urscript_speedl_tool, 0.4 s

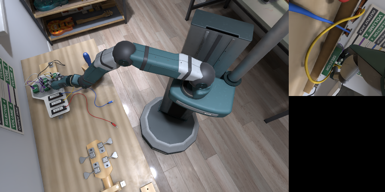R -513 852 511, -69 27 67, -71 -7 -70, 9, tips 17 30 106, 18 65 107, 7 43 74. Base. Camera 1712, 3 90 43, 100 -3 0

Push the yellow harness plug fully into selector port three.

speedl(in_tool([0.000, 0.000, 0.015, 0.00, 0.00, 0.00]), a=5)
rq_move(230)
set_thumb([0.002, 0.000, 0.002])
set_index([0.000, 0.000, 0.000])
set_middle([0.000, 0.000, 0.000])
set_base([0.000, 0.000, 0.000])
